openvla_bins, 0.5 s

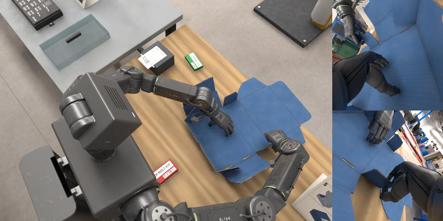R 426 136 1229, 20 37 91, -39 -82 42, 9, tips 15 23 91, 15 54 92, 5 36 62, -8 34 55, -17 33 50. L 228 84 1308, 5 44 90, -85 -45 27, 68, tips 12 2 104, 17 -78 105, 3 -79 104, -10 -80 102, -23 -81 89. Base. Camera 2034, -4 -44 -90

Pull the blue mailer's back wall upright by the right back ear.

128 128 128 128 128 128 0 128 131 128 129 121 128 128 128 128 128 128 128 128 128 128 128 128 128 128 128 128 209 128 128 128 128 128 128 128 128 128 128 128 128 128 128 128 128 128 128
